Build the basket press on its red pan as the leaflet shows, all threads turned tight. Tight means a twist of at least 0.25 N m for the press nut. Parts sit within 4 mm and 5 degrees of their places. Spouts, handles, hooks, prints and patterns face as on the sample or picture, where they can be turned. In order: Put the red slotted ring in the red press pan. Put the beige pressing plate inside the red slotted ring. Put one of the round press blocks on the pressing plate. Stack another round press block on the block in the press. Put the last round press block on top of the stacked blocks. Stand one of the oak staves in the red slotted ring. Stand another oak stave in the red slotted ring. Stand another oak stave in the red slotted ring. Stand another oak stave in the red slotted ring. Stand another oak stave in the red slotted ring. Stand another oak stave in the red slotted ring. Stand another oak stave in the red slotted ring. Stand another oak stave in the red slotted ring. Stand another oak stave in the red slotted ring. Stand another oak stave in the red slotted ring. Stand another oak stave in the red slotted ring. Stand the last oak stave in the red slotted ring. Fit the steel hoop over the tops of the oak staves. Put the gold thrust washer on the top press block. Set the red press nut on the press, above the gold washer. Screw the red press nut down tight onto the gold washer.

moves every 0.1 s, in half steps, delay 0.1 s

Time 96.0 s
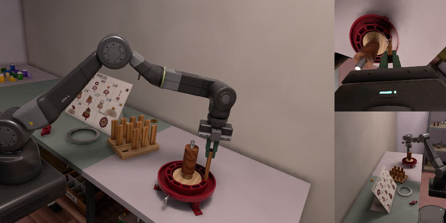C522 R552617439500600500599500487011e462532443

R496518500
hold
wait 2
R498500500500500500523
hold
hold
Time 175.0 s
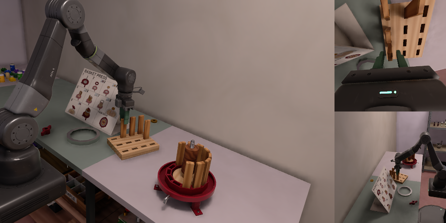C522 R461633527499600500558501419034e412510480

hold
hold
hold
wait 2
R500486498
R500474498
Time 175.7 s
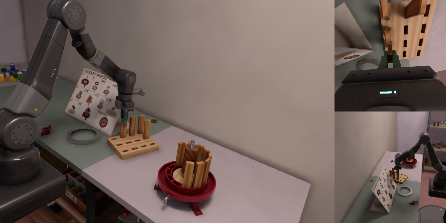C522 R461634527499600500558501419011e412511481

R498462498
R500456496500502500500
R507448485500506500500
R518442470500510500500
R534446445500520500500
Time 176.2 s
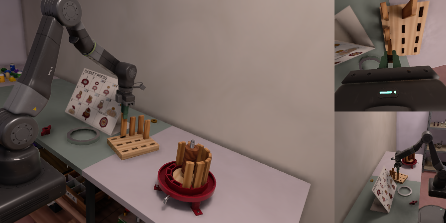C522 R461624526499600500556501417011e409507476

R548456422500530500500
R555470409500536500500
R557480405498536498500
R559488405498536498500
R559490405500536500500
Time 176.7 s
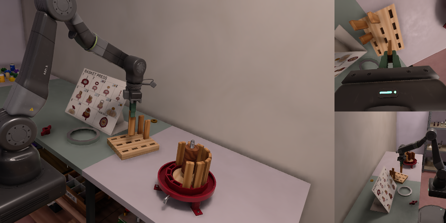C522 R474614506500600501533501406011e411503463

R558492403500536500500
R558492403498536498500
R559492405498536498500
R559492407500536500500
R559492405500534500500
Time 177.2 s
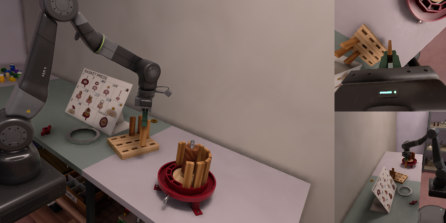C522 R488612483500600500504500400011e417503455

R559492405498534498500
R557492405498536498500
R557492405500536500500
R557492405500536500500
R557492407500536498500
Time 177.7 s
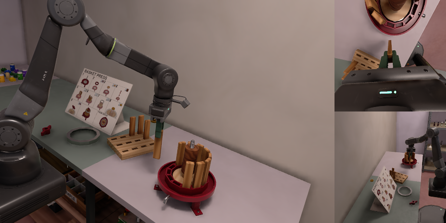C522 R506610455500600501468501405011e426505447

R555492409498534498500
R553494413498532500500
R544500426500524500500
R535504441500516498500
R521506462
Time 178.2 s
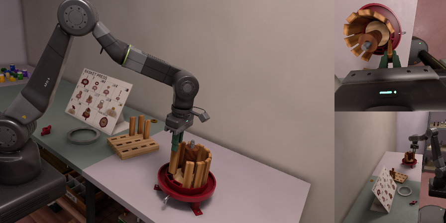C522 R521609432500600501442500419011e437510439

R510508479
R501506492
hold
hold
hold
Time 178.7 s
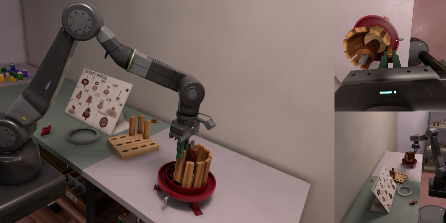C522 R524611427500600500439500420011e441512437

R498498500
hold
hold
R496498502
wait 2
R498498500
hold
R498502500
R496510500500502502500
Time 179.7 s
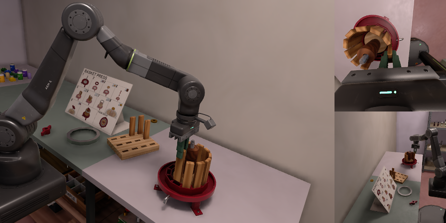C522 R524611427500600500439500420011e441512437

R496518500
R498522500
R498524498
R498528498
R498528500
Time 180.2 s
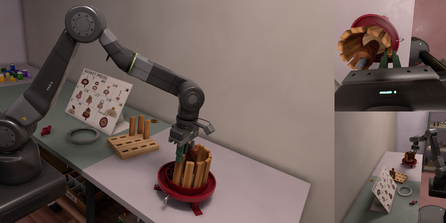C522 R524616427499600500439500421011e443514437

R498522500
R496512500
R496504500
hold
hold
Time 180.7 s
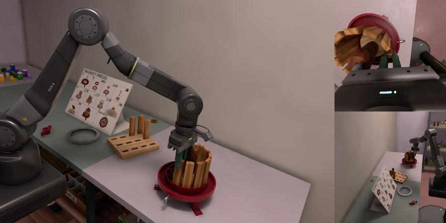C522 R524621427500600500439500421011e445515438

R498500500498500500523
hold
hold
hold
R498500500
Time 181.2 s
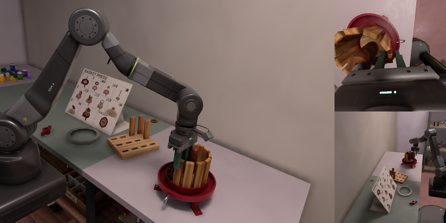C522 R524621427500600500439499421034e445515438

hold
R498492500
R498478500
R496464500
R496454500
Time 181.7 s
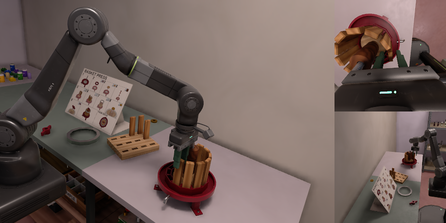C522 R524619427500600499439499421034e444515438

R487452509500496500500
R472456524500490500500
R451470544500480500500
R435488563500470500500
R434502581500464500500
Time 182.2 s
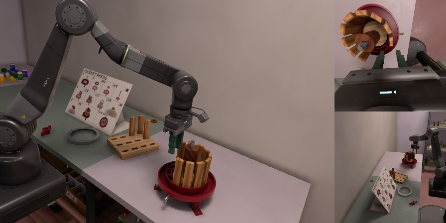C522 R519609432500600499445499417034e436509439

R443510595502462500500
R456512602502462500500
R462514605500460502500
R467512609500460500500
R469512611500462500500
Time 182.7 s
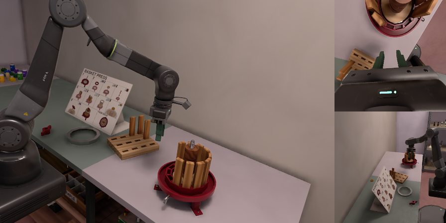C522 R505612457500600499477499403034e426505448

R471512609502462500500
R475512610502460500500
R475512610502460500500
R475512610500462500500
R477512608500462500500
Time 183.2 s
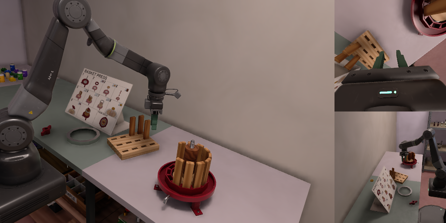C522 R497616489500600499517499401034e424507460

R477512610502460500500
R479512608502460500500
R478514606502462500500
R481514594500468500500
R484516578500478500500
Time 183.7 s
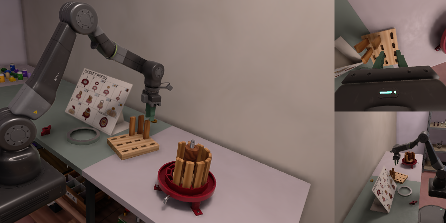C522 R492620518500600499550499413034e425512474

R488516555502488500500
R493516533502494500500
R495510514
hold
hold
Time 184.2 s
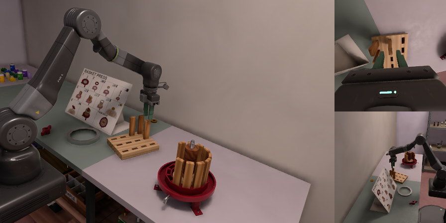C522 R490623529500600499557499418034e426517482

hold
hold
hold
R500500496
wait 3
R498506500
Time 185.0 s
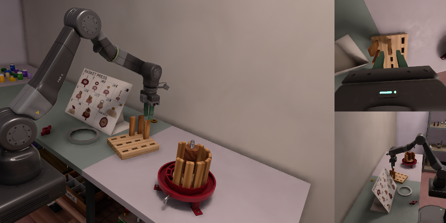C522 R490624528500600500557500418034e426517482

R498516500
R498528498
R498532498
R498532498
R500526500502498500466
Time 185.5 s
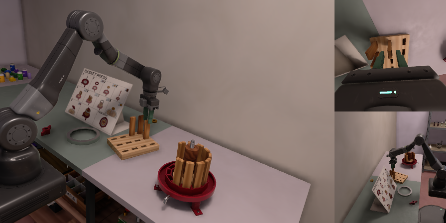C522 R490630528500600500557500418034e427519484

R500520498
R498512498500500500500
R498506498
R498500500
hold
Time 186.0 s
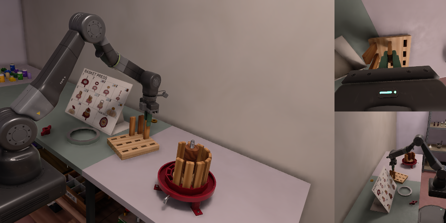C522 R490634528500600500558500418011e429520485

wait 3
R500488498
R500474498
R498462498
R498456498
R501448488500494500500
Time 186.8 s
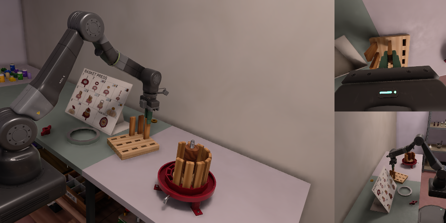C522 R490630528500600500558500418011e428519484

R506444473500486500500
R512448451500478500500
R519456432500470500500
R524468420500464500500
R525478414500462500500
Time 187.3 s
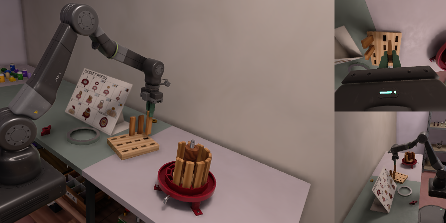C522 R493617519500600500570500428011e425513475

R525486410498462500500
R525490408498462500500
R525490410500462500500
R525492410500462500500
R525492410500462500500
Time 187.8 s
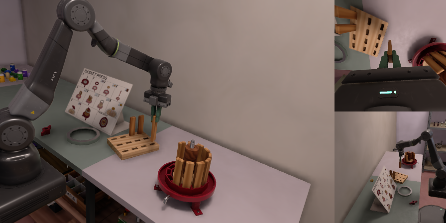C522 R500613496499600500590501457011e426509464

R525492410498462500500
R523490408498464498500
R523492410500464498500
R525492410500462500500
R525492410500462500500
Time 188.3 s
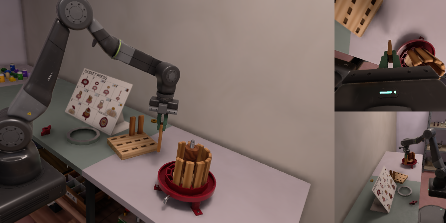C522 R507611472500600500599500489011e428507454

R525492410500462500500
R523490410500462498500
R523492412498464498500
R522494418498466500500
R520500428500472500500
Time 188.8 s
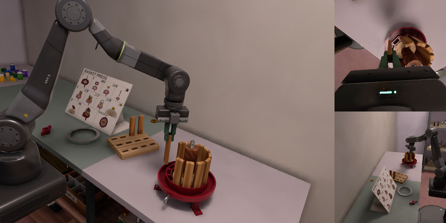C522 R514609448500600500597500524011e432508445

R515504441500482500500
R509506459500490498500
R504508478
R499506492
R498502498
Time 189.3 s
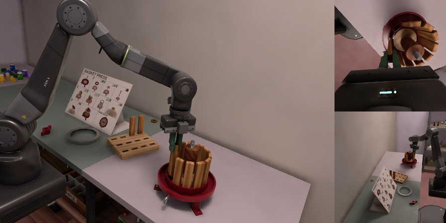C522 R518611434500600500592500539011e436509440

hold
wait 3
R496498502
hold
hold
hold
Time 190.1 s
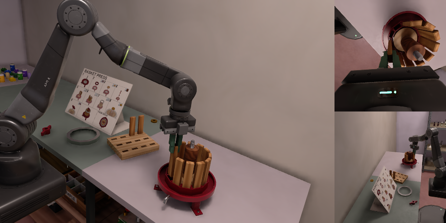C522 R518611434500600500592500538011e436510440

R498504502
R498510502500502498500
R498514502
R498516500500500498500
R496520500
R496522500
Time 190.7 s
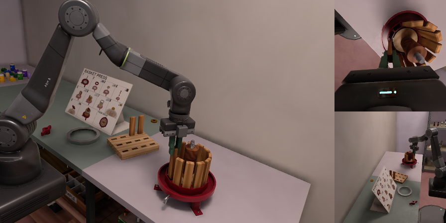C522 R518614434501600500593499538011e437510440

R498522500
R498522500
R498518500
R498512500
hold
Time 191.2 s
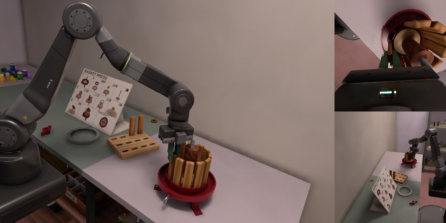C522 R518620434501600500592499538011e440512441

R498502500
hold
hold
R498498500
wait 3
R498498500500500500523
hold
hold
